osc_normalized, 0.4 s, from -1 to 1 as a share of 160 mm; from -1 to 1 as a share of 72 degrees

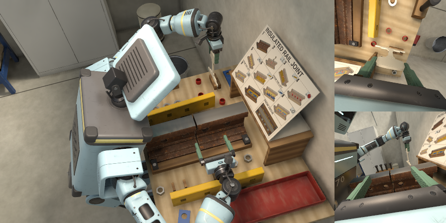R 418 -181 276, 0 100 0, 100 0 0, 110. L 598 308 261, 0 -1 -100, 0 100 -1, 72. Base. Camera 216 -765 1316, 5 61 -79, 96 -24 -12

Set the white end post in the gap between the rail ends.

[0.000, 0.000, 0.000, 0.000, 0.000, 0.000, -1.00, -0.301, -0.489, 0.377, 0.000, 0.000, 0.000, -0.05, 0.000, 0.000, 0.000]
